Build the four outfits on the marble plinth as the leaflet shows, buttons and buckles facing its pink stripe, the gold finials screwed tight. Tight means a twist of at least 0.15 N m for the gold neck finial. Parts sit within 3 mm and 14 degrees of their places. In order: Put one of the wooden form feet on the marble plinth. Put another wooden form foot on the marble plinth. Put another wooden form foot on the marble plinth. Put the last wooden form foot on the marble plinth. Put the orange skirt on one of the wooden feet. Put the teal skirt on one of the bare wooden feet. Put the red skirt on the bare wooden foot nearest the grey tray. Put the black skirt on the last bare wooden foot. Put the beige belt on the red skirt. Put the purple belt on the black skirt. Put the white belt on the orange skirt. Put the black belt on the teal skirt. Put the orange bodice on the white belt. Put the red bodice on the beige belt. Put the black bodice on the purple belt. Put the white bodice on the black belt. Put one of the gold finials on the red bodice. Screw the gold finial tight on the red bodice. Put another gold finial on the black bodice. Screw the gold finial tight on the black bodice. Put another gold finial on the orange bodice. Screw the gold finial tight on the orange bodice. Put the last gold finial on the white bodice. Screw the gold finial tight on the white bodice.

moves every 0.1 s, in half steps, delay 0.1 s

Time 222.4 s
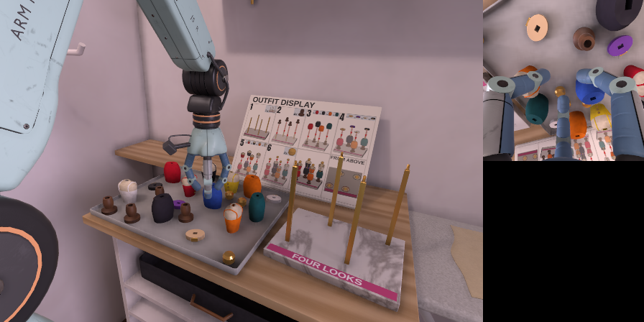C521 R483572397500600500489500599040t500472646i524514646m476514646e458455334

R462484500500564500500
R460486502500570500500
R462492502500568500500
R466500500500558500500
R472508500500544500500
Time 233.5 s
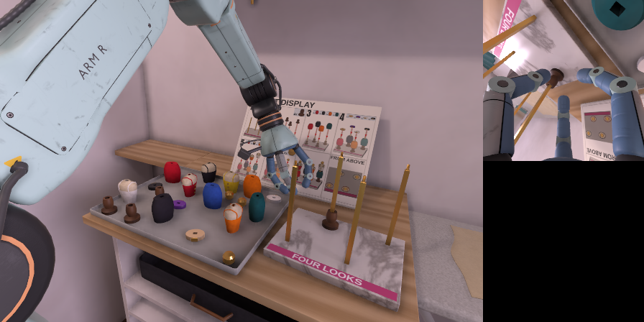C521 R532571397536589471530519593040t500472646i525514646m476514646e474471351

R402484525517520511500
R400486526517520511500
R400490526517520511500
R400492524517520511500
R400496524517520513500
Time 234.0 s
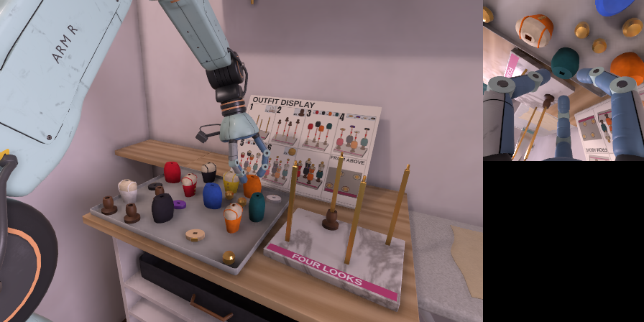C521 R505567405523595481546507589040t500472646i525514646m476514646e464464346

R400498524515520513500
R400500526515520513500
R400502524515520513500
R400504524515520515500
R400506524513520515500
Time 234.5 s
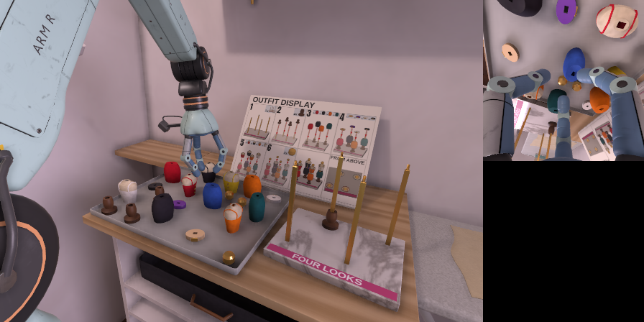C521 R477567412510599492561500579040t500472646i525514646m476514646e455460343

R400508526511518513500
R402512525509514511500
R413516521508508508500
R429520518504504506500
R457522512
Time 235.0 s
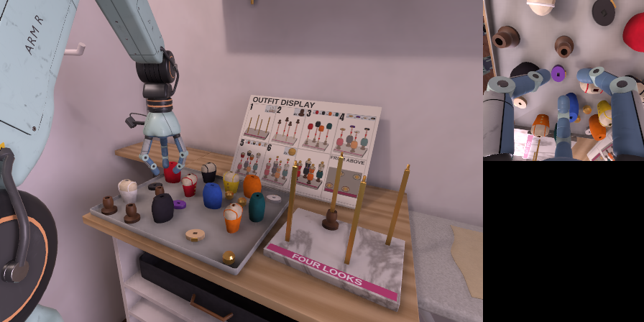C521 R451570418501600500570499571040t500472646i525514646m476514646e448460344

R482524505
R496516502
hold
hold
hold
R500518500
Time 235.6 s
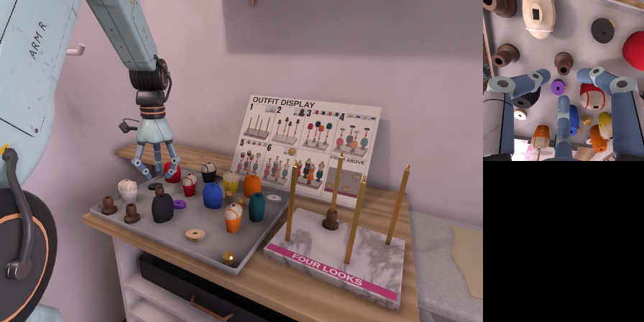C521 R447573419500600500571500571040t500472646i525514646m476514646e446462347

R498536500
R498546500
R498548500t500503500i497498500m503498500
R500538500502502500500i496498499m504497499
R500526500i497499500m502498500
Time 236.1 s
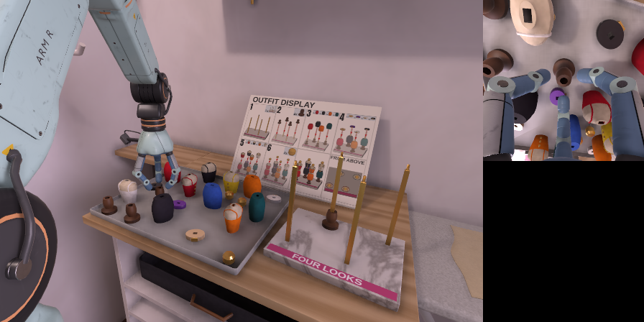C521 R447583419500600500571500571039t500473646i524514646m476514646e446465351

R500512500t500502499i497498499m503498499
R500504500t500499501i501501501m499501501
Rt500502499i497498499m504498499
Rt500503501i498499501m503499501
Rt500504500i497498500m504498500
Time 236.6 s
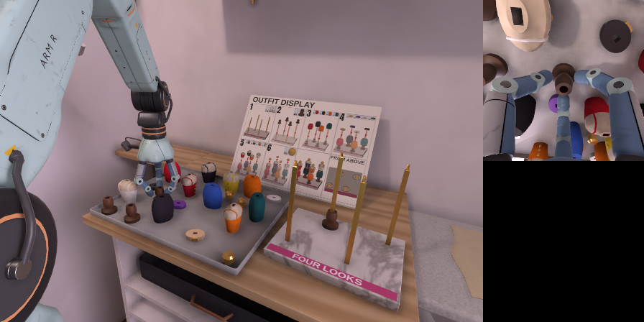C521 R447586419500600500571500570031t500476646i520512646m480511646e446466353

Rt500503501i497498501m503498501
Rt500504500i496498500m504497500
Rt500505500i496498500m504497500
Rt500505500i496497500m505497500
Rt500502499i497498498m504498498
Rt500505497i492496496m508496495
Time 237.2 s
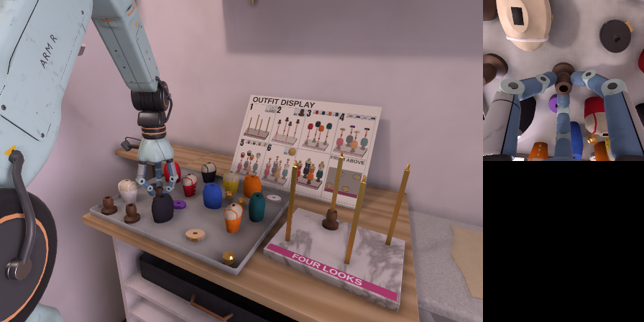C521 R447586419500600500571500570022t500481647i517510647m484509647e446466353

Rt500508495i489493493m512493492
Ri489494494m511494494
Rm510494495
Ri490495495
hold
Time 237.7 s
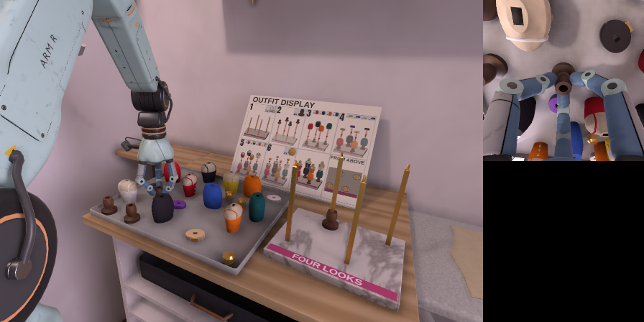C521 R447586419500600500571500570020t500482646i516509646m486508646e446466353

hold
R502482500
R506462496
R525444485500502500500
R546436473500506500500
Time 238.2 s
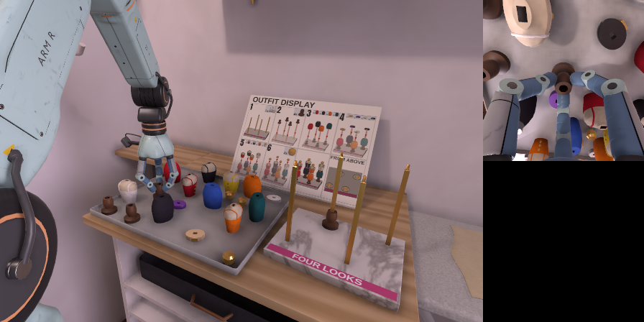C521 R447582419500600501571500570020t500482646i516509646m485508646e446465350

R560434465500512500500
R568438460500516500500
R572442458498520500500
R574446458498522500500
R574448458498522500500
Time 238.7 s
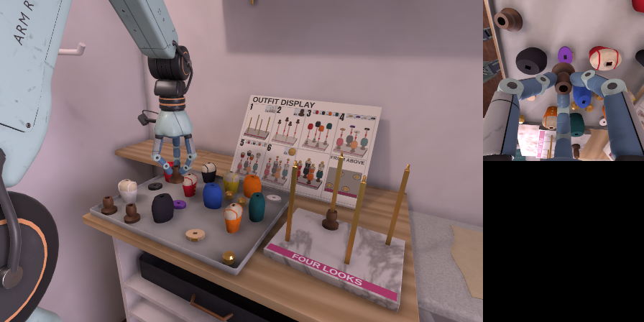C521 R464565410499600501579500561020t500482646i516509646m485508646e451455336

R577448456498522500500
R577452456498522500500
R579454454500524498500
R579454456500524498500
R581454454498522500500
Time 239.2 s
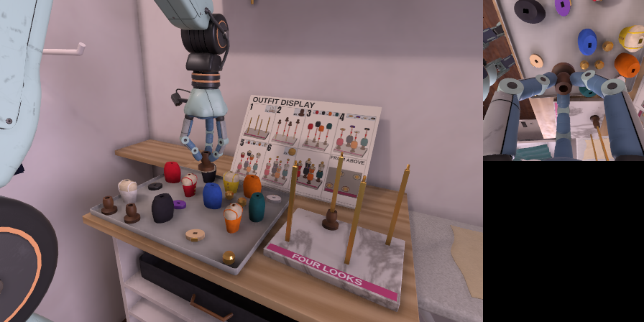C521 R485551398499600501590500543020t500482646i516509646m485508646e455450324

R581458454498522500500
R581458454498522498500
R581460454498522498500
R583462455500522500500
R581464456500518500500
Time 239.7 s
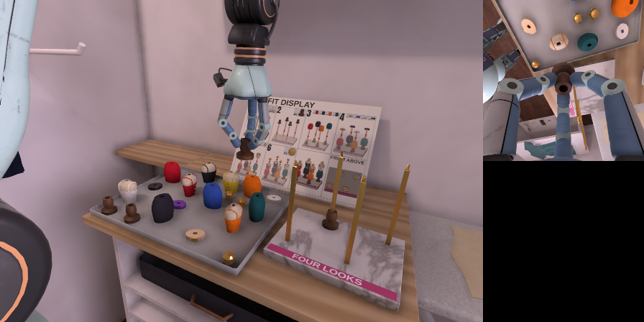C521 R507539385499600501597500523020t500482646i516509646m485508646e458448318

R579468456498514500500
R570476460498510498500
R556488469
R533506482
R512520493
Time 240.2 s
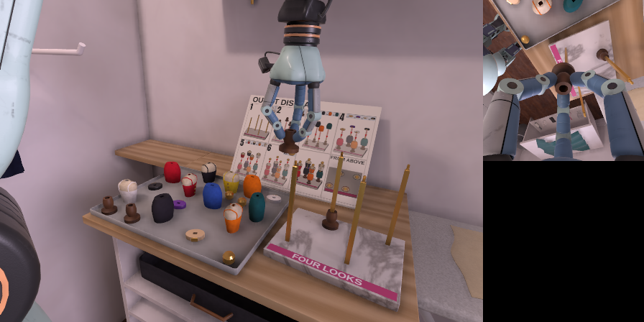C521 R527532374499600501599501511020t500482646i516509646m485508646e464449316

R504516498
hold
R500500500500502500500
hold
R500500500500500500500
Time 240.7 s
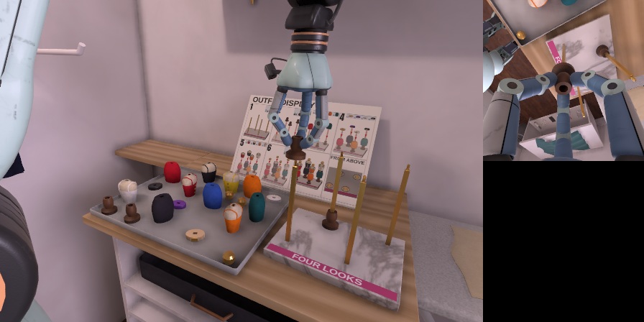C521 R529534373499600501599500511020t500482646i516509646m485508646e465449317

hold
R500504500
R502508502
R502510502
R502510500
R500512500
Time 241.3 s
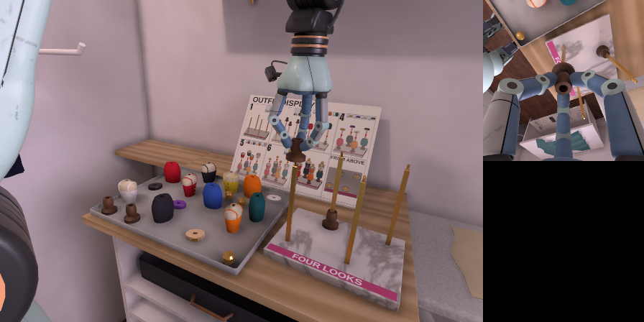C521 R529536373499600501599500511020t500482646i516509646m485508646e465450318

R500512500
R500510500
R500510500
R500512500
R500510500
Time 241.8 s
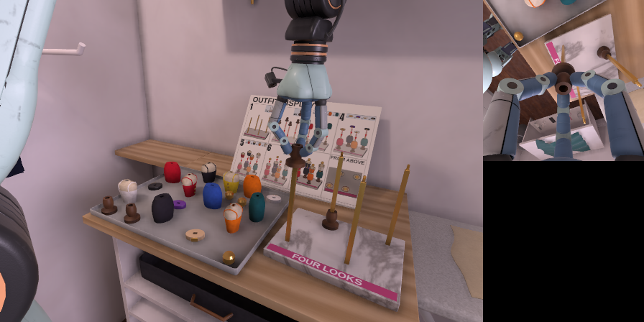C521 R529539373499600501599500511020t500482646i516509646m485508646e466450318

R500506500
hold
hold
Ri490493495m509494496
R500504500
R500524500
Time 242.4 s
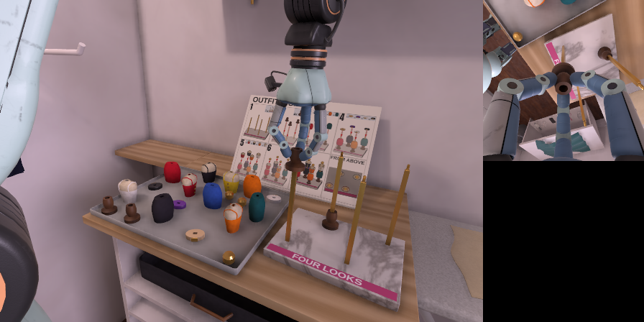C521 R529540373499600501599500511020t500482646i516509646m485508646e466450318

R500546500498500500500
R500554502486500505500
R502550504473500511500
R504550508467500514500
R502548508465500516500
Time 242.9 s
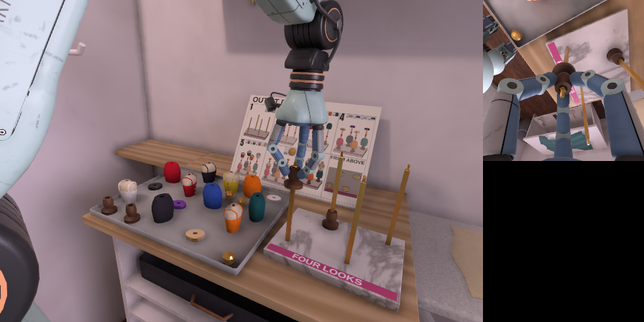C521 R529551373496599491599505511020t500482646i516509646m485508646e472454325

R502548506465500516500
R504548506467500514500i491494496m511495494
R502548506467500514500
R502550506469500514500t500508497i494495497m511496495
R502558504479500509500i493495497m512496494
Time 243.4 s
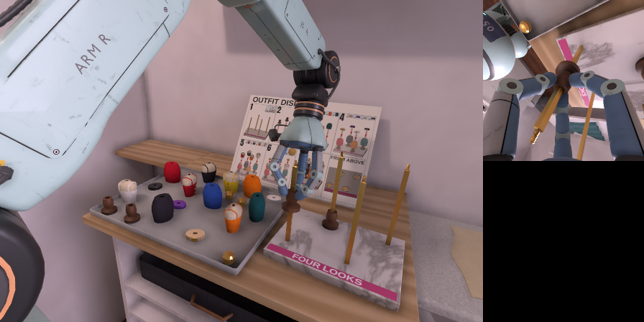C521 R530564374482590460597522506020t500481646i514508645m484507647e486470342

R500562502m513496494
R500556500t500508497i496496498m511496495
R500552498t500507497i498496499m509497496
R500544500t500508497i497497499m510494495
R500528500t500506497m507495496
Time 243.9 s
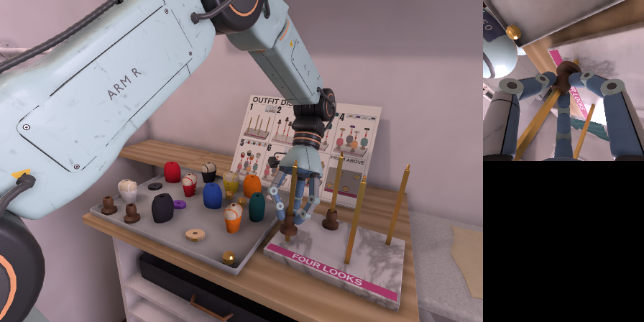C521 R530579374478585452596527504020t500481647i515508645m485510647e491481350

R500512500t500502499i498499499m502498499
Rt500499500i501501500m499501500
Rt500497500i503502500m497502500
Rt500495500i505503500m496503500
Rt500493500i508505501m493504500
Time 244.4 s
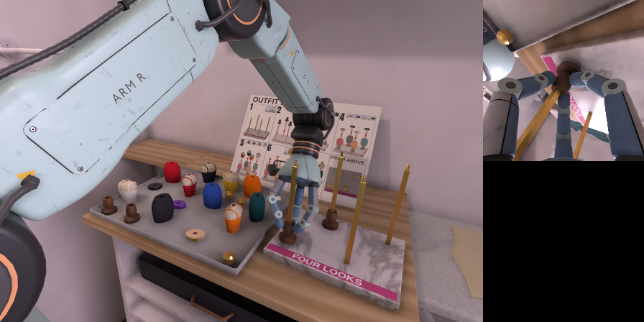C521 R530583374478585452596527504024t500479647i516509645m483511647e492483350

Rt500496500i506503501m495503500
Rm497501500
Ri501501501
hold
hold
R505480510t500499500i501501500m499500500
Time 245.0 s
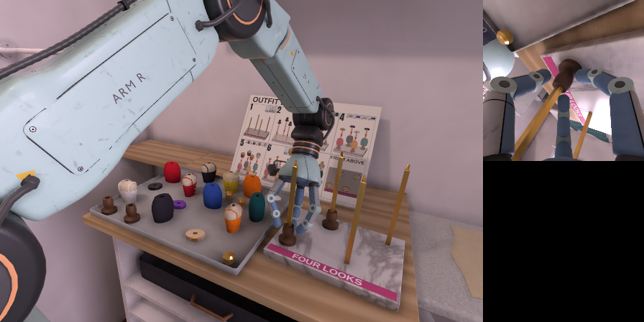C521 R530583374478585452596527504038t500473647i523513647m477514647e492483350

R511458523
R512436537
R510424545
R486424543502500498500
R456434538506500496500
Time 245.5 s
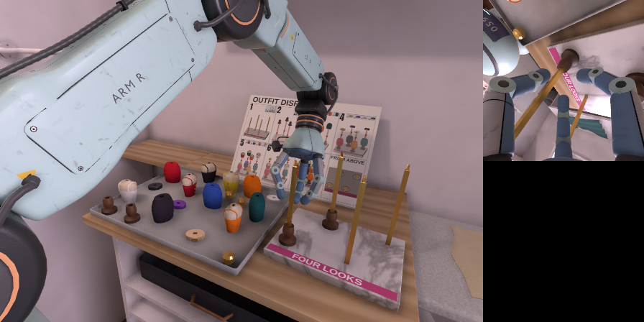C521 R532568382479585453596526504040t500472647i524514647m476514647e491483351

R424446530512500495500
R405462523514500495500
R397476516516500493500
R395488512518500493500
R391496510518500493500
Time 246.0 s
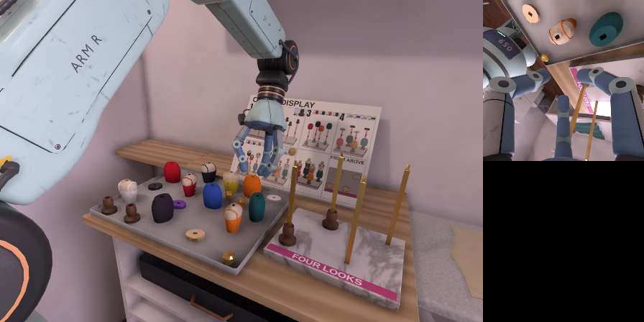C521 R509557390485592464598519507040t500472647i524514647m476514647e476468346

R391502508518500493500
R393506508518500493500
R393510508518500493500
R393514506518500493500
R394518504518502493500
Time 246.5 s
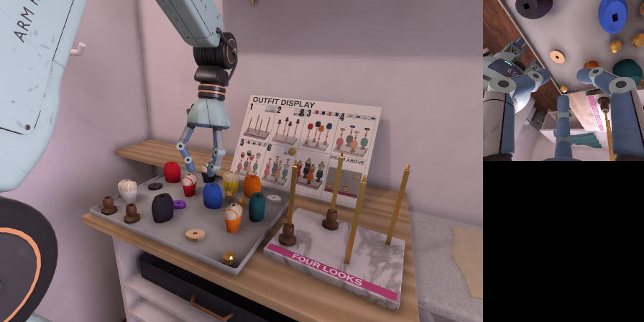C521 R479559392492598480599510510040t500472647i524514647m476514647e459455335

R396520504518502495500
R393524506518500495500
R398526504516500495500
R400530504514500495500
R410532505512500497500
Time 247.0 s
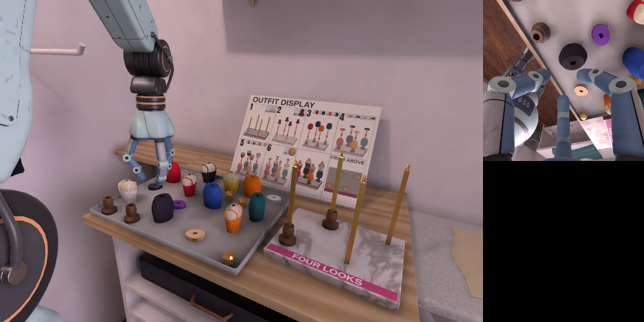C521 R450565394499600496599502510040t500472647i524514647m476514647e448450327

R426532506
R454532503502500500500
R480530503
R494518502
hold
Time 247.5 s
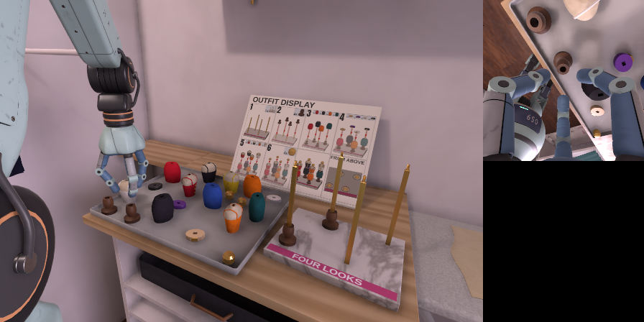C521 R436573395501600500599499510040t500472647i524514647m476514647e443452330

hold
hold
R500516500
R500534500
R500546502
R500548502502500502500t500501500m501499500
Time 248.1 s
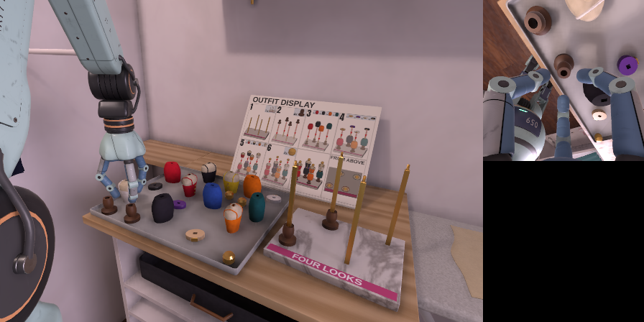C521 R436577395500600500599500510040t500472647i524514647m476514647e442453333

R500538500t500504499i495497499m506497498
R500526500t500503500i498498500m502499500
R500512500t500503499i496497499m504498499
Rt500500501i500500501m499501500
hold
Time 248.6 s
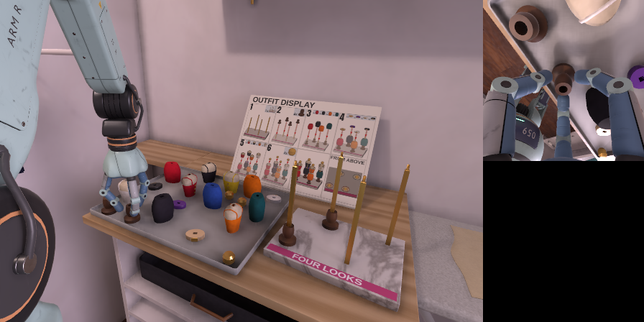C521 R436586395499600500599501510033t500475646i521512646m479512646e442457339

Rt500504500i496498500m503498500
Rt500506500i495497500
Rt500506500i495497500
Rt500505500i496497500m504498500
Rt500506500i495497500
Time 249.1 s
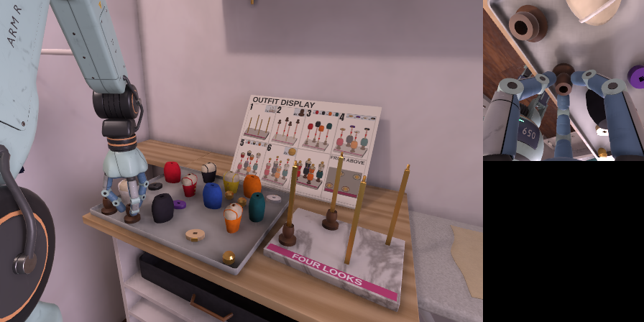C521 R436586395499600501599501510023t500481647i517510647m483510646e442456339

Rt500502499i498499499m501500500
Rt500504498i494497497m504497498
Rt500507496i490494494m509495495
Rt500509495i488493493m511493494
Rt500509496i489493494
Rm510494495
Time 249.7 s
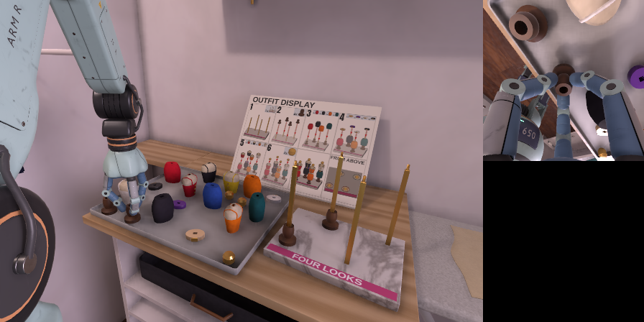C521 R436586395499600501599501510020t500483646i515509646m483509646e442456339

hold
hold
R500478500
R506452498500498500500
R523430491500496500500
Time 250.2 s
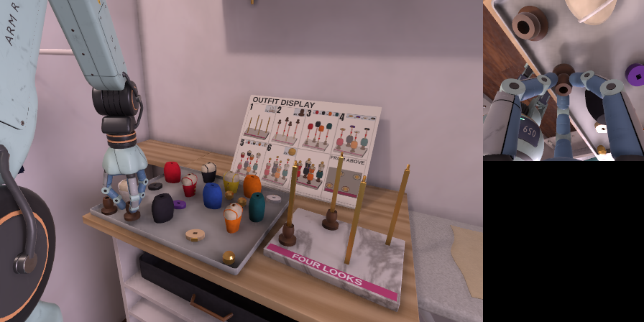C521 R436583395499600501599501511020t500483646i515509646m483509646e442456338

R543418484500492500500
R561418479500486500500
R573428476498482498500
R582438473498476498500
R588442471498472500500
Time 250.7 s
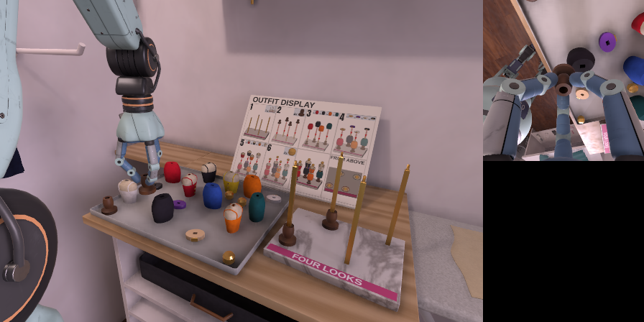C521 R451562390500600501597500523020t500483646i515509646m483509646e446448321

R590448471498472500500
R592452471498472498500
R594458469498472498500
R596460469498472498500
R598464469498470498500
